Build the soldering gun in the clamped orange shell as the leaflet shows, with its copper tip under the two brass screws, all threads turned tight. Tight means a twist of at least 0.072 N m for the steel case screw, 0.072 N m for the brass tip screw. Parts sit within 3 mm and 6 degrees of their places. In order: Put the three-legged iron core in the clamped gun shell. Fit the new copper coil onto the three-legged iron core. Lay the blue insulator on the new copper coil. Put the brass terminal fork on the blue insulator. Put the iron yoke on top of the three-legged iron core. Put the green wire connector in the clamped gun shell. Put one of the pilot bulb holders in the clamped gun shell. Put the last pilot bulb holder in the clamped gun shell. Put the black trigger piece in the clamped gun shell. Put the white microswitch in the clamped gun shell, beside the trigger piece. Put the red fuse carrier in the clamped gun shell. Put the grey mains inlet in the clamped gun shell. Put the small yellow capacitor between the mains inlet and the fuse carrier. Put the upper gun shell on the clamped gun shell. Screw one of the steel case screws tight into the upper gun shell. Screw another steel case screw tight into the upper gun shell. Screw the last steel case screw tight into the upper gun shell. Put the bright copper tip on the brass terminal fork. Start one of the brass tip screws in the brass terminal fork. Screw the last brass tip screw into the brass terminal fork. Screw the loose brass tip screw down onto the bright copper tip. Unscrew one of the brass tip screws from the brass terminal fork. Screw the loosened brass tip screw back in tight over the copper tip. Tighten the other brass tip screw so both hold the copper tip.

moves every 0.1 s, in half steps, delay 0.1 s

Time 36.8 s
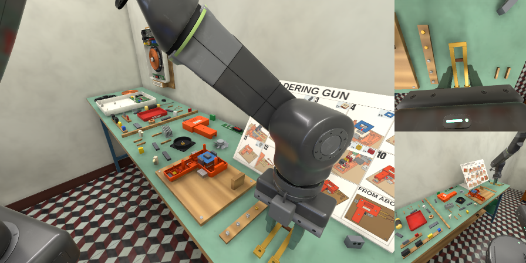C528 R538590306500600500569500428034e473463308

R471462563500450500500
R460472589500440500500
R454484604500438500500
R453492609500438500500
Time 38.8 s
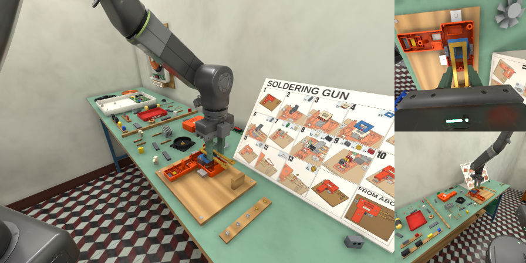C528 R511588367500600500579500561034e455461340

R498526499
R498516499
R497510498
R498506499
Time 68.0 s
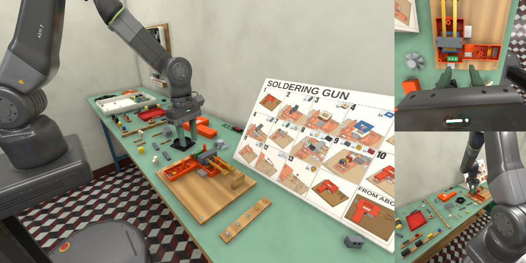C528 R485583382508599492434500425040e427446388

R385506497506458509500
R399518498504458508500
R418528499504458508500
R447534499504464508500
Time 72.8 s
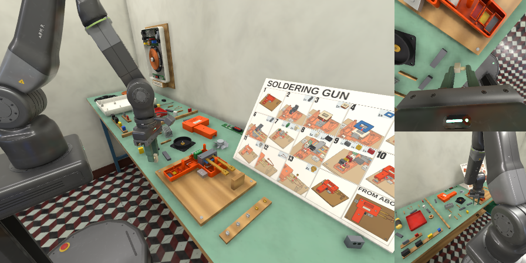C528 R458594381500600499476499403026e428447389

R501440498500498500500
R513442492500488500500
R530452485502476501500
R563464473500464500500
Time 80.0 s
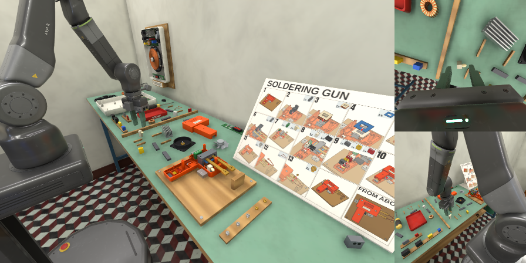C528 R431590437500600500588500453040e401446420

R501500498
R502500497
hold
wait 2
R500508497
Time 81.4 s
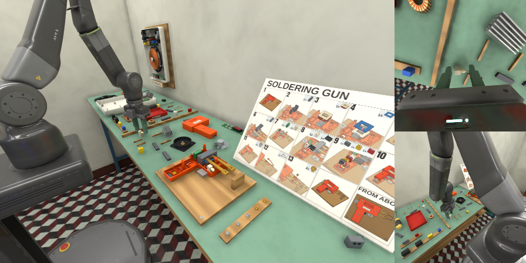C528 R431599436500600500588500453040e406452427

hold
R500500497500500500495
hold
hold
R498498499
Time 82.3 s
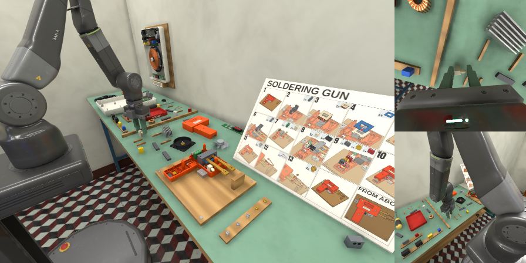C528 R431599436500600500588500453026e406452427

R500500500500500500495
hold
R500500497500500500495
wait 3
R498490499
R498480499
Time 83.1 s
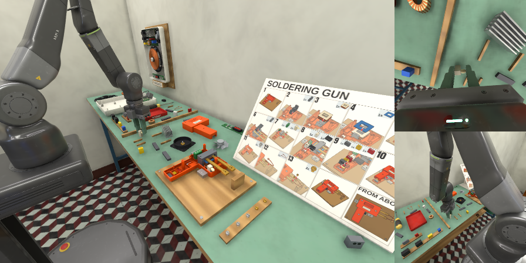C528 R431599436500600500588500453026e406451427

R498466499
R501456498
R500446497
R502440497500502500500
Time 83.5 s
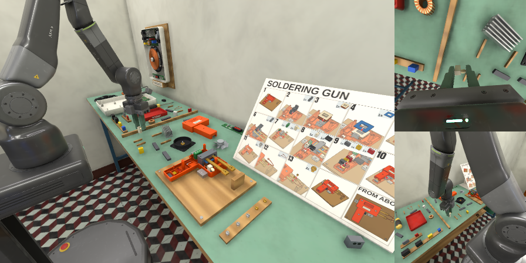C528 R431591436500600500588500453026e401445419

R514442488500506500500
R530450475500510500500
R558464452500510500500
R583476434500510500500
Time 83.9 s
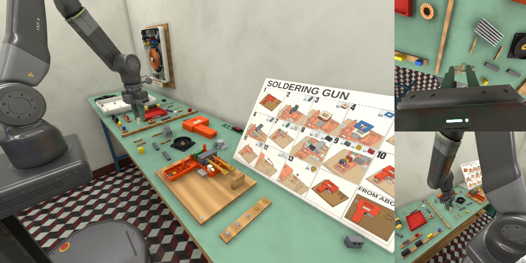C528 R436580432500600500586500449026e400440408

R597488424500512500500
R597494421498512499500
R597498421498512499500
R598500422498512499500
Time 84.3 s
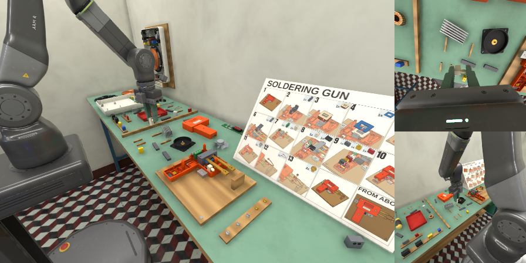C528 R456577417500600501581501442026e411441400

R599502421498512499500
R599502421498510499500
R598500420498510499500
R597500421498512499500
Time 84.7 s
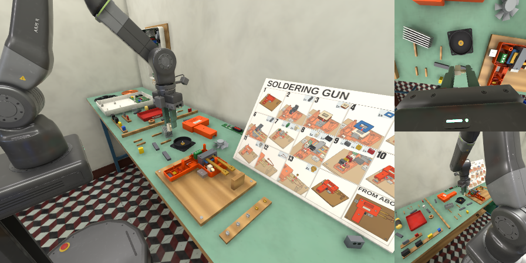C528 R478578401499600500576501435026e424446393

R598500422500512497500
R598500422500512497500
R596502423500512500500
R594504424500512500500
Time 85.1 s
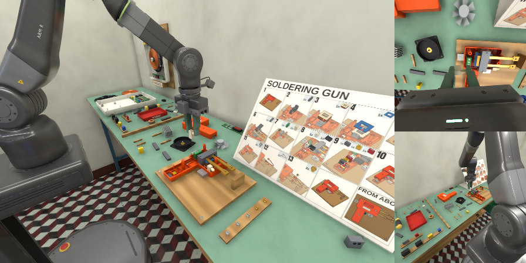C528 R499578384500600500570500429026e437453385

R588514430498512499500
R574524440498512499500
R548530460500510497500
R525530478500510497500
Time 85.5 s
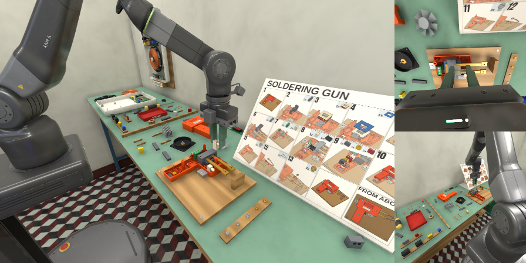C528 R517582371499600500563501423026e449463379

R507518493
R500506500500502500500
hold
hold
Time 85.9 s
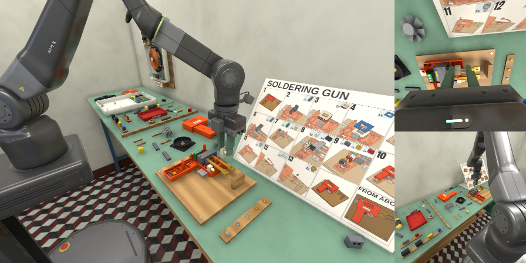C528 R519585369500600500561500421026e451465379

hold
hold
R496498502
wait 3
R497510500
R497522500
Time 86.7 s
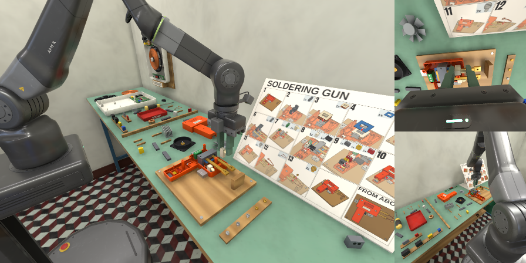C528 R519585369500600500561500421026e451465379

R497534500
R497536500
R496528499
R497518500
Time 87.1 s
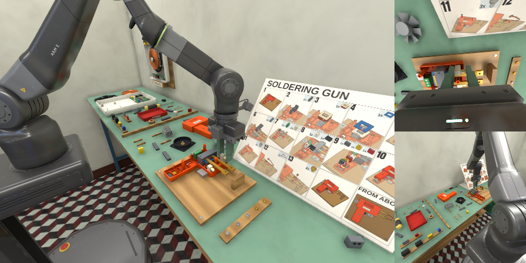C528 R519593369500600500561500421026e454469379

R497510500
R497508500
R497504500
hold
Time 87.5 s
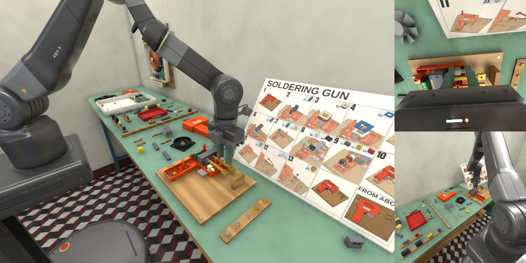C528 R519595369500600500561500421026e455470379

hold
R497500500500502500510
R497500500500502500504
R497500500500500500500
hold
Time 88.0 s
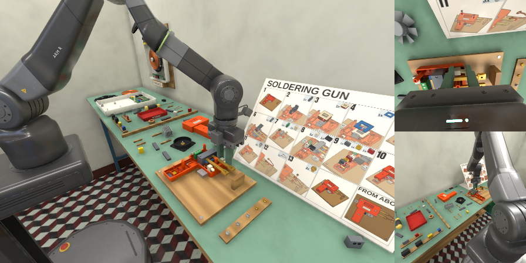C528 R519595369500600500560500420026e455470379

hold
hold
hold
R496490502
R496478502
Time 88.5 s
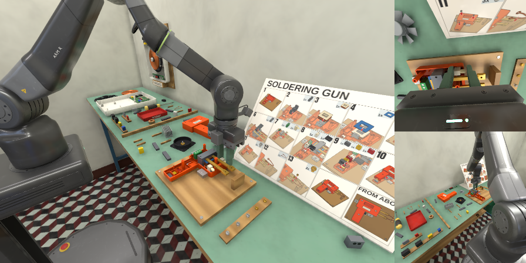C528 R519595369500600500560500420029e455470379

R496458502
R497448505501500498512
R488450528
R474460558502500497500
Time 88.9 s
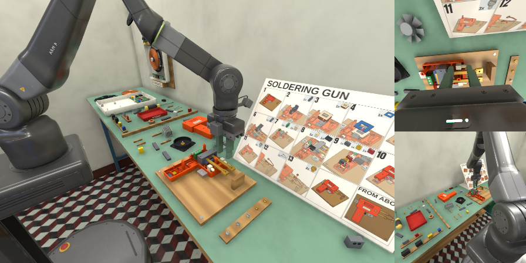C528 R518586372501600501560500420030e450464380

R461474590502498497500
R453486609503498495500
R451494619503498495500
R451496619503500495500
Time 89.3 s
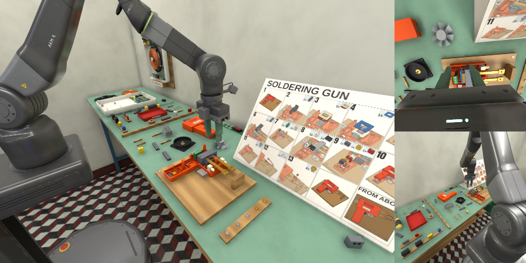C528 R509582393504600503561500421042e441458391

R451498619503500495500
R448498620506498495500
R448498620506498495500
R448498620505498496500
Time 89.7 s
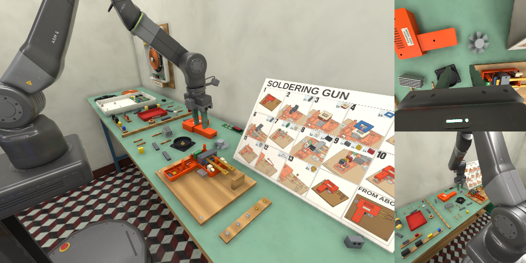C528 R498582418508600506562500421042e433455403

R450498621503498495500
R451498619503500495500
R451498619506500495500
R451498619506498495500
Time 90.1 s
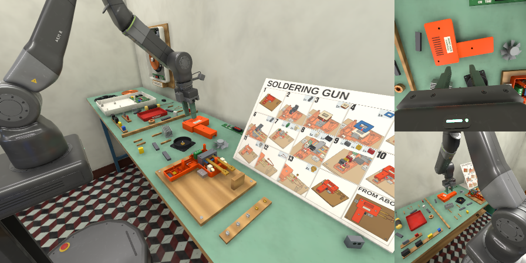C528 R487582444511599508562500422042e425454415

R449498618505498496500
R449498618505498496500
R451500619506498495500
R451500619505498493500
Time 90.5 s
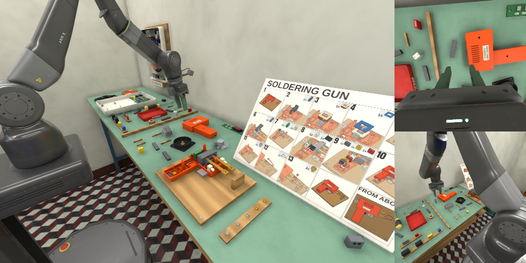C528 R476582470515598512563500423042e417456427

R449498618503500495500
R452496618505500496500
R452498618506498495500
R452498618506498495500
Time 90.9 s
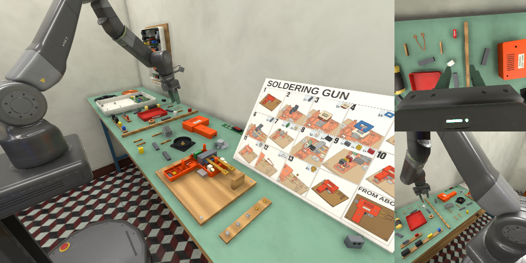C528 R466582495518597514564500423042e409461438

R449498618505498496500
R452498618505498496500
R452498618505498493500
R450498616505498493500
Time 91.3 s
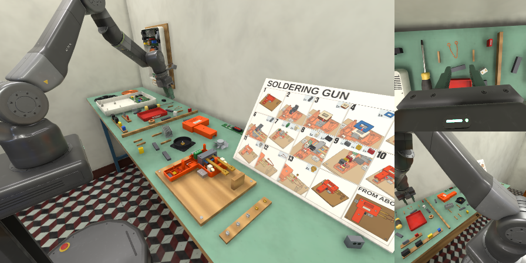C528 R455582521522596517564499424042e401469450

R450498616505500496500
R452498618505500496500
R452498618506498495500
R451502615506498495500
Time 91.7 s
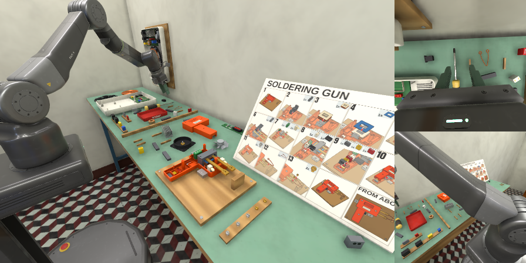C528 R444582546525595520565499424042e394482461

R455512606506498495500
R462522593505498496500
R475530563505498496500
R487530532
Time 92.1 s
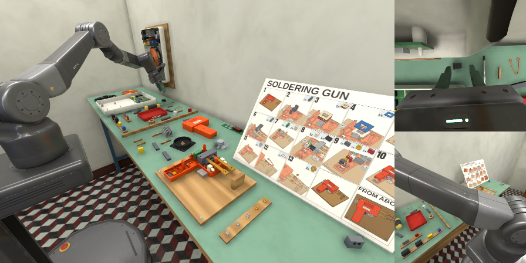C528 R435587566528593523566499425042e389499471

R495518511504500498500
hold
hold
hold
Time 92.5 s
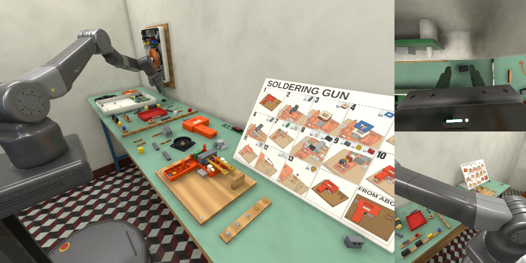C528 R435590568528593525566500425042e388502472

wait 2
R501498496
R502498494
R502496494
hold
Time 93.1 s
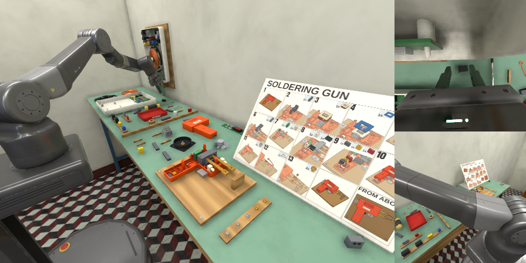C528 R435590567528593525566500424042e388501472

hold
hold
R500502493500496500500
R499506487500494500500
R501514488500494500500
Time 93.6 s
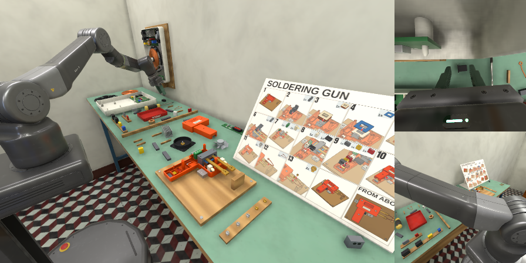C528 R435590566528593525567500426042e389500471

R501524491
R501538496
R500544497
R500534497
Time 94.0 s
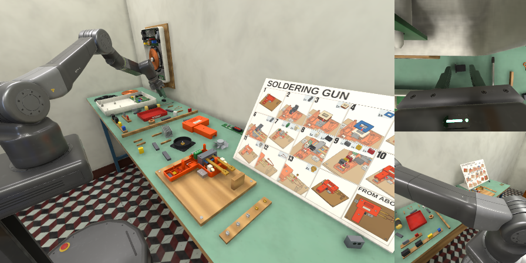C528 R435598565527593525568500427042e389504473

R500520497
R500508497
R500506497
hold
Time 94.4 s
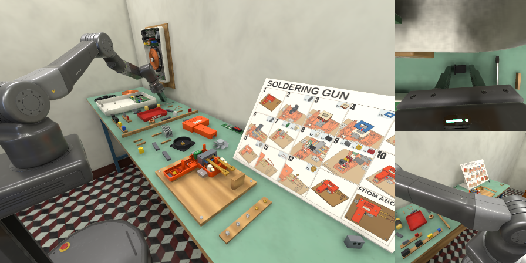C528 R435602565527593525568500427042e389506473

hold
R500498497501500498460
R500498497500500500460
R498496499500500500460
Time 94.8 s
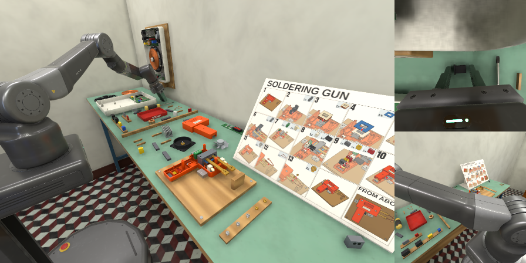C528 R435602565528593525568500427042e389506473

hold
R500498497500500500464
hold
hold
hold
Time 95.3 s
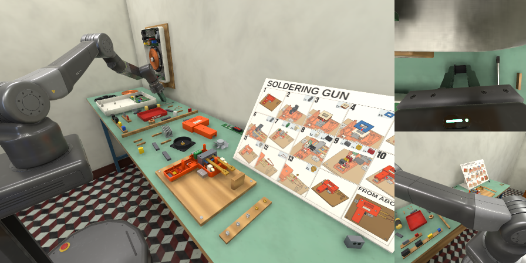C528 R435602565528593525568500427027e389506473

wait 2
R500490497
R500478497
R500464497
R500454497
R500444497
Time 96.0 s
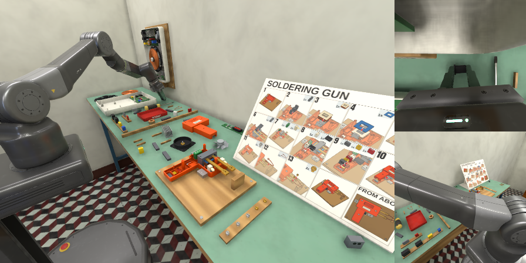C528 R435597565528593525568500427027e389502472

R500438493
R507438473
R513448446
R525462412500502500500
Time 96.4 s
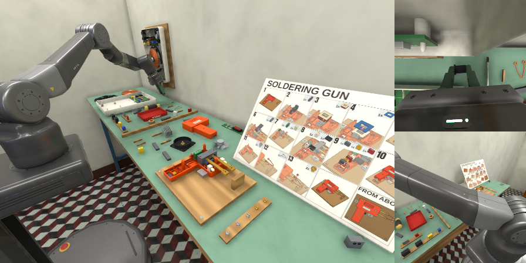C528 R436585562528593525568500427027e389490467

R531476385
R535488370500502500500
R535496366
R535500366500502500500
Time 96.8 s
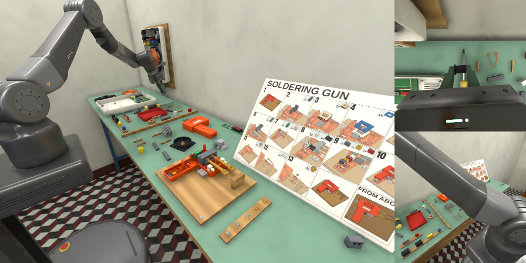C528 R443581538528593526567500426027e394471454

R536498369
R536498369
R534498368497502500500
R534498368
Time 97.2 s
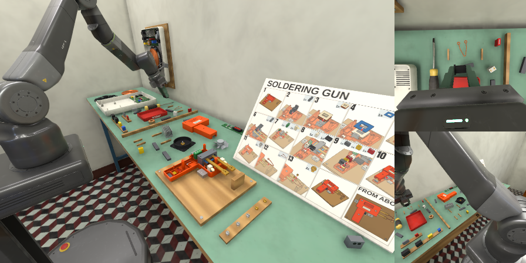C528 R451581510528593525567500426027e399459441

R536498369500504500500
R537500367
R537500367
R536498369498502499500
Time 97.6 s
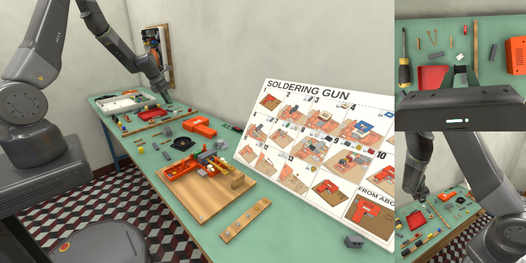C528 R460581483528593525566500425027e405452428

R535498370
R535498370
R536498369500502500500
R536498369
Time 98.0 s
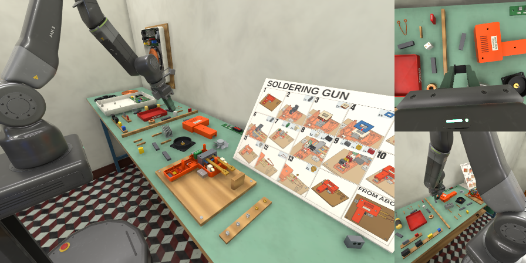C528 R468581455529592525565500424027e411447415

R536498369
R536498369497502500500
R536500369
R536500369500502500500
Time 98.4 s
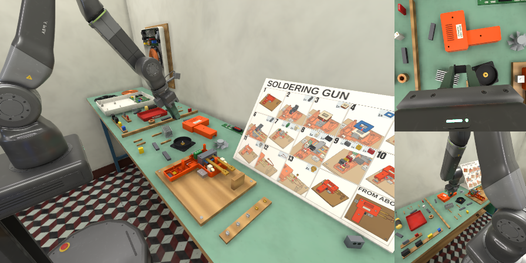C528 R476581428529593524564500423027e417444401

R536498369500502500500
R536498369
R536500369497502500500
R535502370
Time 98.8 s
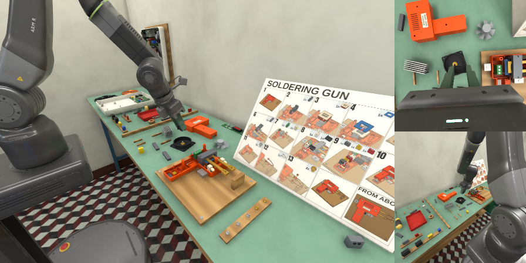C528 R484581400529592524563500422027e424444386

R533506372498502499500
R531518383
R527530399500502500500
R517538434
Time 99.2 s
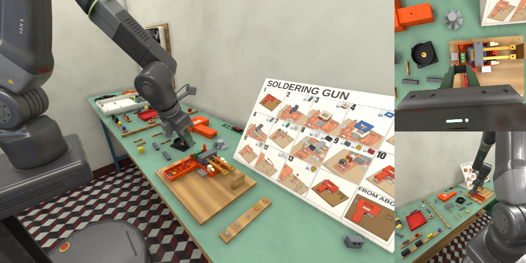C528 R492583374530593524562500422027e432448372

R507538466498502499500
R501524488
R500508497
hold
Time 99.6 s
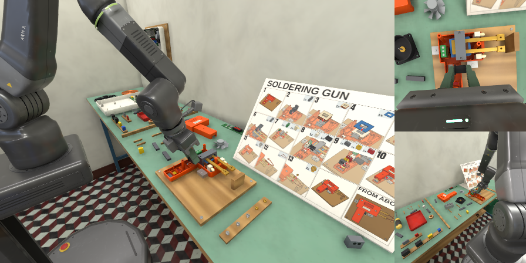C528 R494590367530593523561500421027e437452369

hold
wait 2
R496498502
R497498505
hold
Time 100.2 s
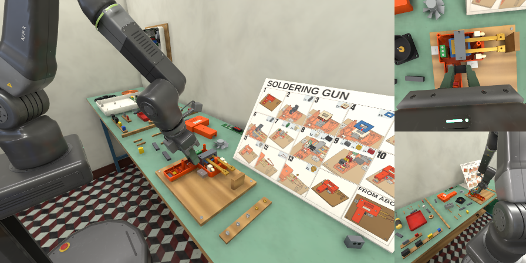C528 R494590367530593523561500421027e437452369

hold
hold
R497504500
R497508500
R497512500
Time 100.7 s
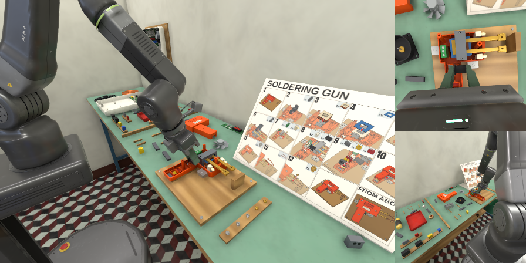C528 R494591368530593523561500421027e438452369

R497512500
R497510500
R499508502
hold
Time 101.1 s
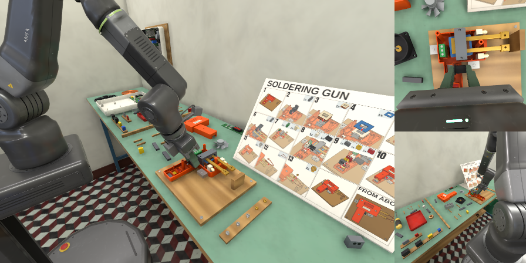C528 R494594368530593523561500421027e440454369

R497502500
hold
hold
R497502500499500502510
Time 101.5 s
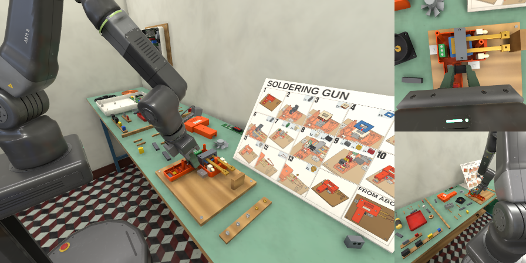C528 R494594368530592523561500421027e440454369

R497502500499500502505
hold
hold
hold
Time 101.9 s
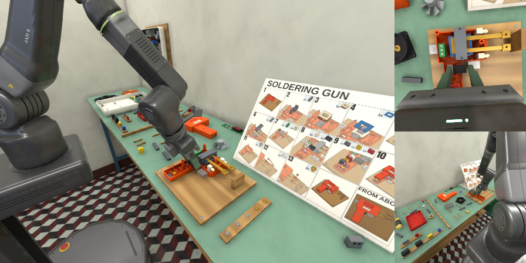C528 R494594368529593523561500421033e440454369

hold
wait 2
R500488500
R500478500
R498464499
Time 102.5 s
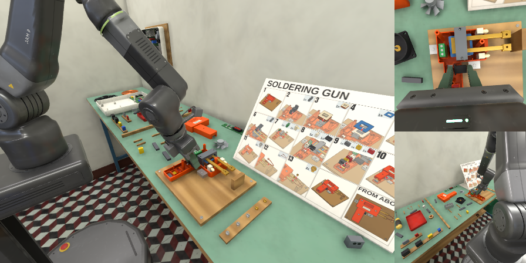C528 R494593368530593523561500421032e438453369

R494458505500500500504
R489456529499496502500
R485464560497492505500
R479476593495488507500
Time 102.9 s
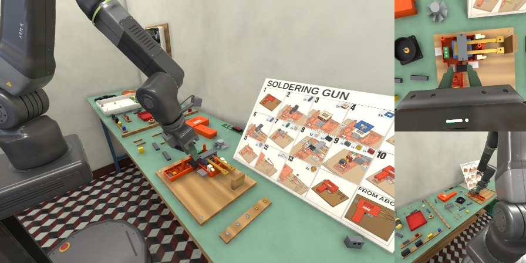C528 R493585371528593523563500422032e431448373

R473488615495486507500
R469496627493484507500
R470498630493484507500
R471498629493484507500
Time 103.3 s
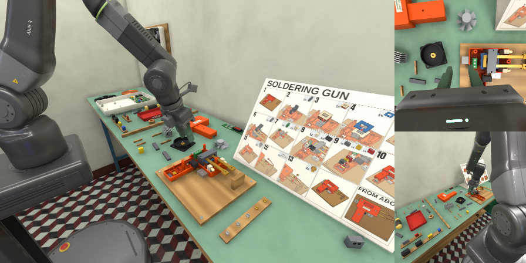C528 R487582396521596520571499429036e426446389

R469500627495484507500
R469500627495484507500
R472498627494484505500
R472498627493484507500
